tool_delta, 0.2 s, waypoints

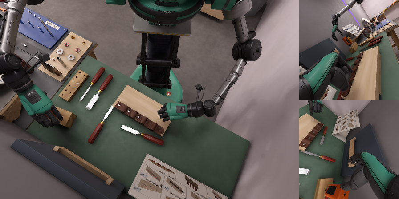R -344 659 180, -10 99 -8, 66 0 -75, 74, tips 15 3 125, 21 91 126, 4 91 125, -13 92 122, -28 93 107. L 85 806 218, -50 86 -1, 86 50 1, 0, tips 21 -44 81, 18 -48 125, 6 -44 74, -10 -40 66, -22 -39 60. Base. Camera 1732, 3 94 33, 100 -4 0

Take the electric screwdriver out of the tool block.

R478466498500514500501t500500500i500500500m500500500r500500500 L500500500t500500500i499500500r500500500l500500500 B500500500
